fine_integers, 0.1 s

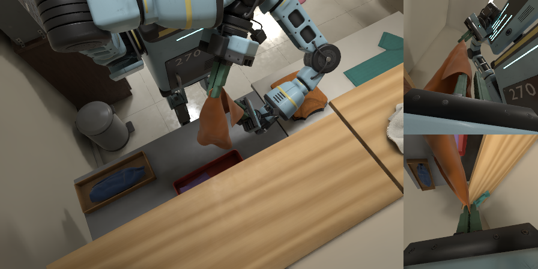R 354 -97 574, 44 -59 -67, 89 39 24, 2. L 317 0 348, -11 -48 87, -97 22 0, 15. Base. Camera 610 -234 1045, -35 13 -93, 47 88 -6
35366,-9697,57382,13693,18832,-3008,196,31731,33,34756,3517,-4344,13119,1525,0,0,0

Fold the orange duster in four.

35359,-9679,57390,13681,18835,-3007,295,31725,31,34751,3513,-4340,13118,1525,11,0,0
